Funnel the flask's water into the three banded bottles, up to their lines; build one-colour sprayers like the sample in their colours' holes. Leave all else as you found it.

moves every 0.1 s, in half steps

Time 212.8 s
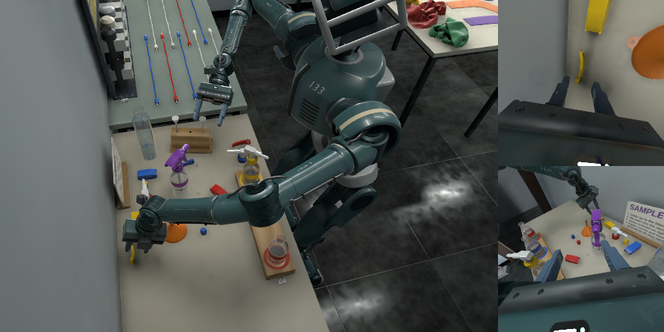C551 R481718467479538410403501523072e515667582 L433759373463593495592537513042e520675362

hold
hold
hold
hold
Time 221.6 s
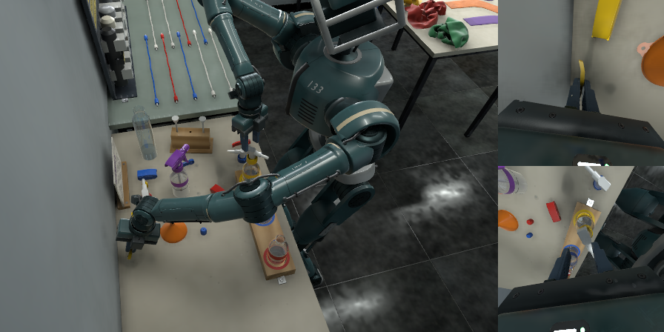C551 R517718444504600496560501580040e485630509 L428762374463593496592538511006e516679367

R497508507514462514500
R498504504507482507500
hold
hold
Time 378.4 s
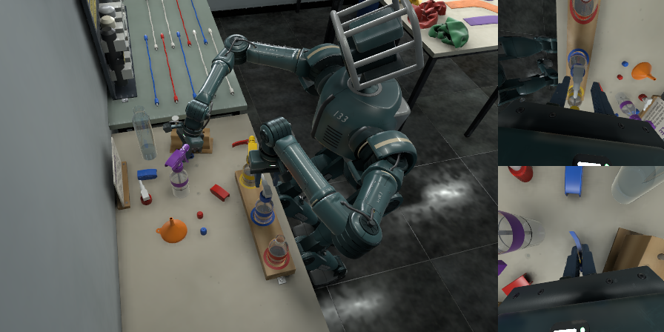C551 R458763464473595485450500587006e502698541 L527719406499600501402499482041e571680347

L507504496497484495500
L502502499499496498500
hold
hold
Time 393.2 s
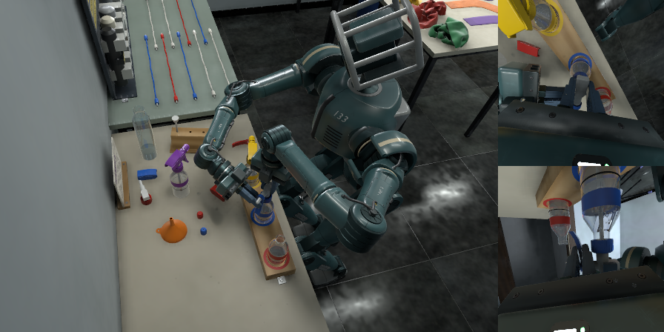C551 R526733399578533446552514584006e505718501 L530729409499600500585501447020e572675348

hold
hold
hold
hold
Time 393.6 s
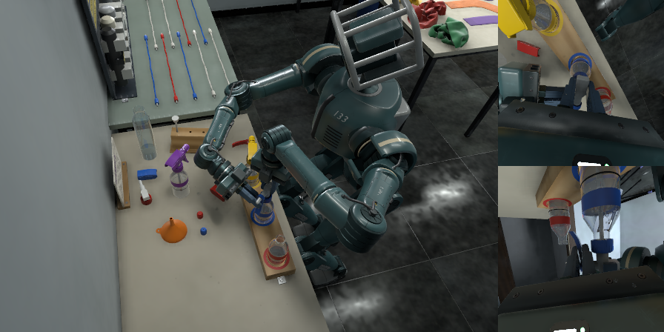C551 R526733399578533446552514584006e505718501 L530729409499600500585501447020e572675348

hold
hold
hold
L504500502501500497500
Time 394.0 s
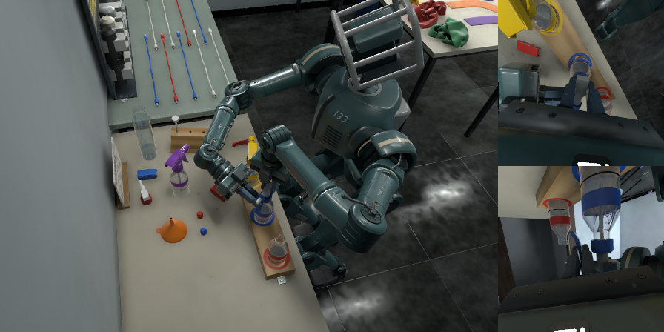C551 R526733399578533446552514584006e505718501 L530729409499600500585501447020e572675348

R496502498500502500510 L503500501499500498500
R496502498500502500508
R492498503 L500500500
R482490512
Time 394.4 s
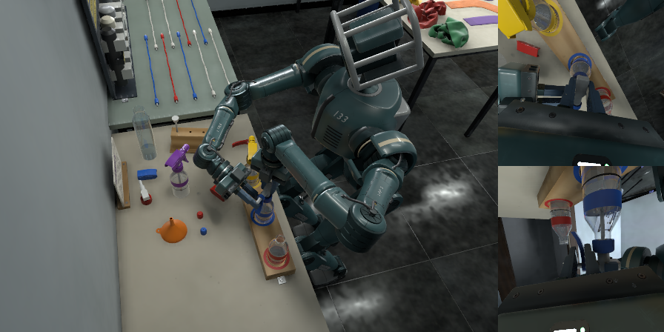C551 R525733400577532446553514584014e505718501 L530729409500600500585500447020e572675348

R463480524
R445466537502500499500
R435452529509504496500
R437442506525512491500
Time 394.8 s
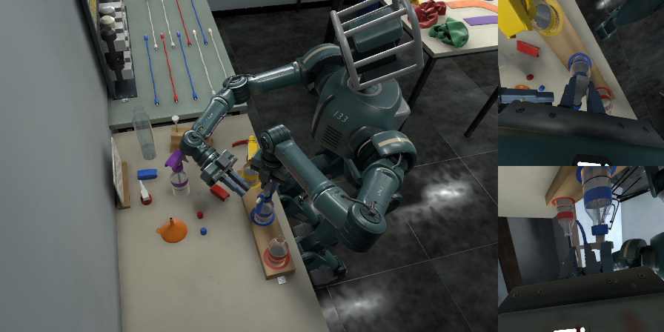C551 R512725405577534445555508583014e503713504 L530729410500600500585500447020e572675348

R452452489545524482500
R465478487567538474500
R470500491579548467500
R473504492580554466500
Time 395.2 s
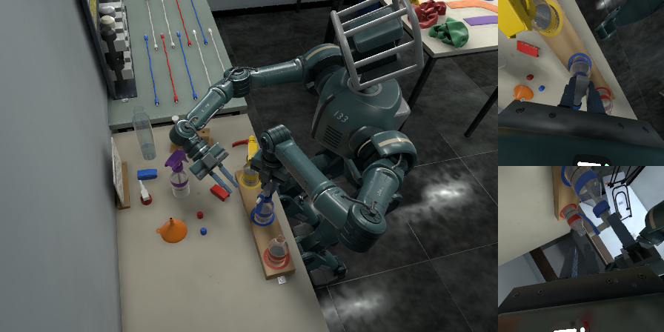C551 R505721403569547445572459555014e504702499 L530729409500600500585500447020e572675348

R476504492578558465500e503444491
R476504492575562464500e506448491
R471504493572568464500
R471504493569570466500
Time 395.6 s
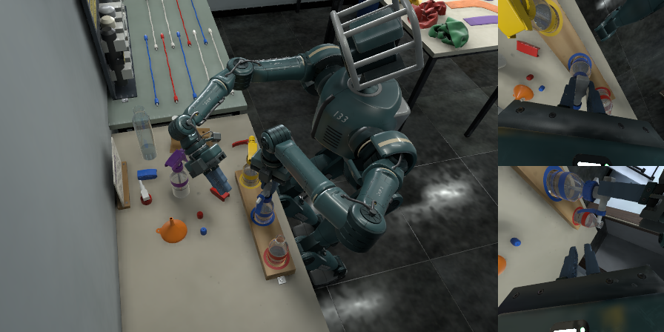C551 R499722401557562446567427488014e505691497 L530729409500600500585500447020e572675348

R473504492564572467500
R474504493563576468500
R474502493560580467500
R474502493555582468500
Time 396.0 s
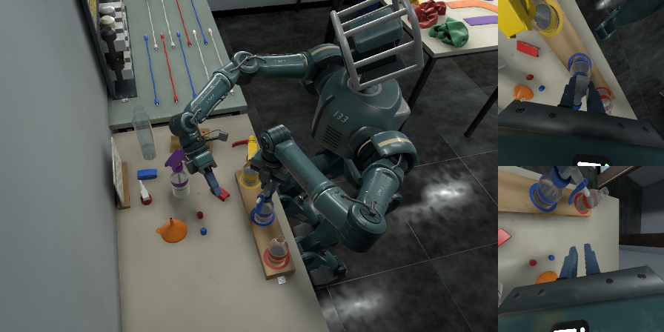C551 R494723400543574449525436427014e508683493 L530729409500600500585500447020e572675348

R473502492549586469500
R471502493546588472500
R472502494543590471500
R474502493539592472500e524470472
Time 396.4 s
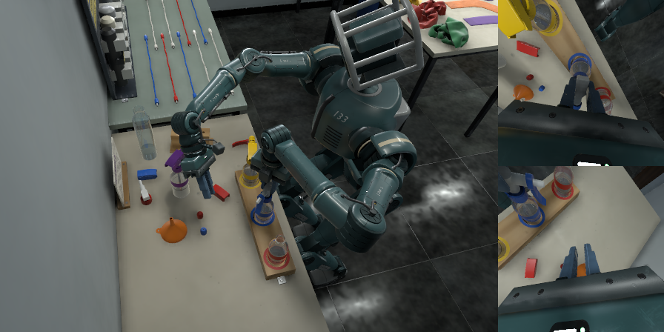C551 R488724398530583453468462413014e512677489 L530729409500600500585500447020e572675348

R474504493534592475500
R472508494530592477500e519488478
R476524497524586479500e506504484
R481544496518574483500e501514490
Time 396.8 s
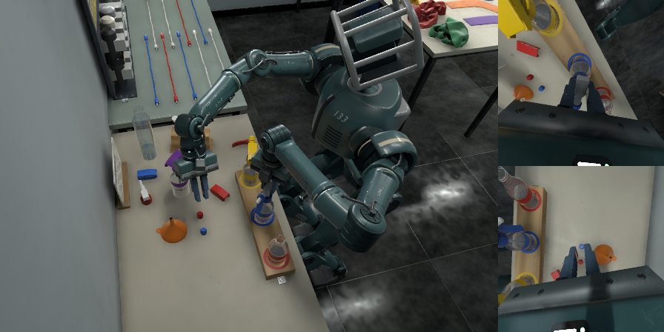C551 R482728397513590459412491454014e515674484 L530729409500600500585500447020e572675348

R486568497514560488500e492528496
R492590498509546492500
R494606499506534494500e486546500
R496614501504524495500e489554498
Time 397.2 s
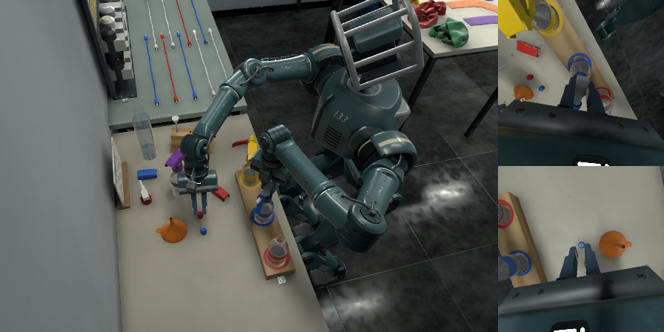C551 R481748397506592462401499483014e513682483 L530729409500600500585500447020e572675348

R498598501503518498500e491548494
R500568500502512499500e497532495
R500538500500506500500 L502500499
hold
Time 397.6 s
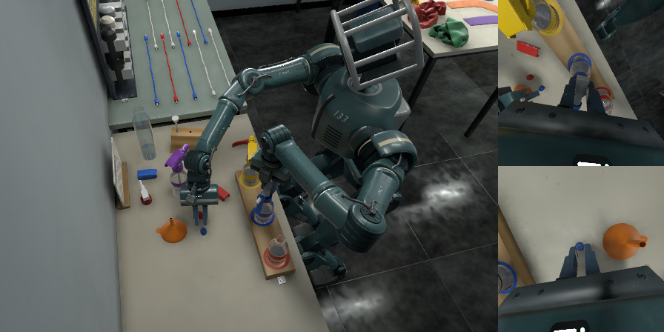C551 R480761397504593462400500491014e512689482 L530729409500600500585500447020e572675348

hold
R500498500
hold
hold
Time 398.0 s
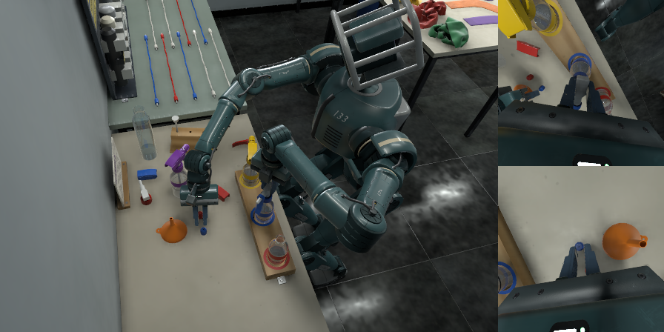C551 R480761397504593462400500491014e512689482 L530729409500600500585500447020e572675348

hold
hold
hold
hold
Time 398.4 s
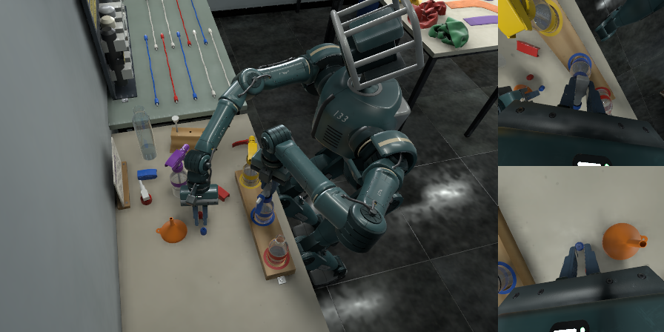C551 R480761397504593462400500491014e512689482 L530729409500600500585500447020e572675348

R500500500500500500524
hold
hold
hold
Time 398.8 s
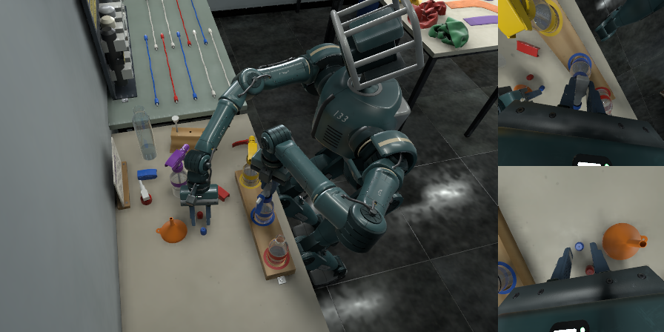C551 R480761397504593462400500491038e512689482 L530729409500600500585500447020e572675348

hold
hold
R502506499
R507520496
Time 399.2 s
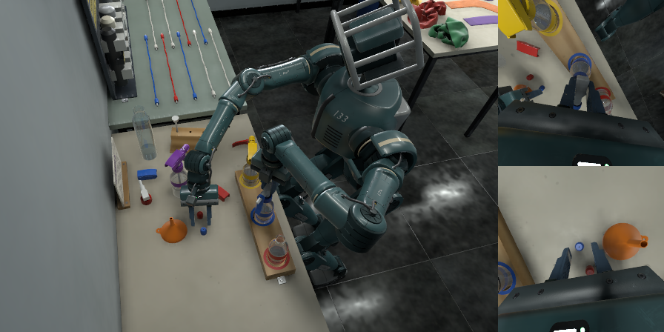C551 R481761397504593462400500491038e512690482 L530729409500600500585500447020e572675348

R510534493
R507544493e499536496
R503542493
R501532494
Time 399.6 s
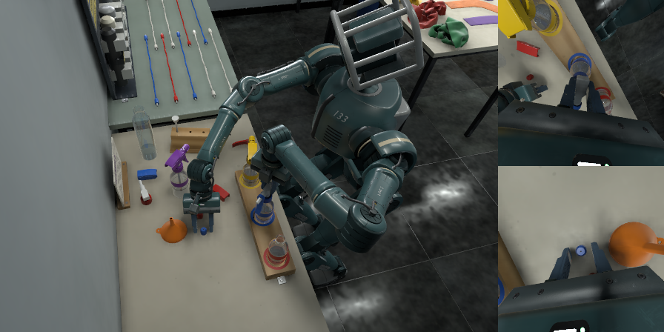C551 R482769395504593462400500491038e512696480 L530729409500600500585500447020e572675348

R501518494
hold
hold
hold
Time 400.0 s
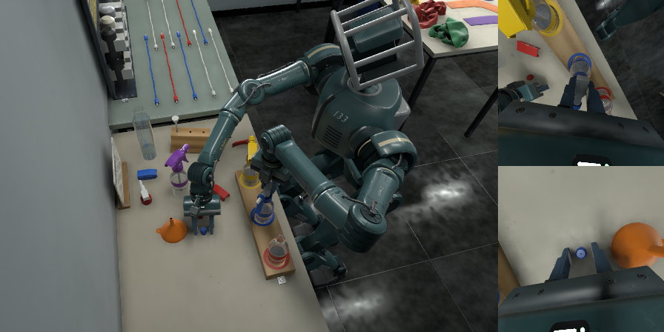C551 R482771395504593462400500491038e513698479 L530729409500600500585500447020e572675348

hold
R500500500500500500462
hold
hold
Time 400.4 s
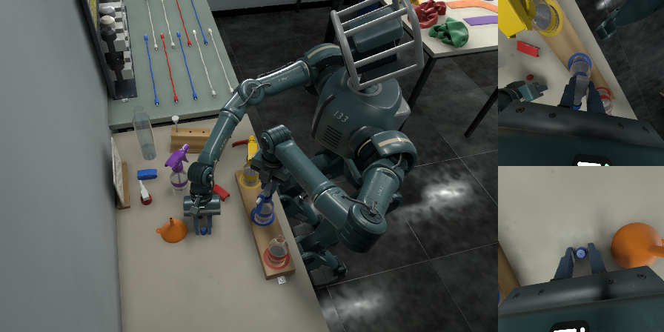C551 R482771395504593462400500491022e513698479 L530729409500600500585500447020e572675348

hold
hold
hold
hold
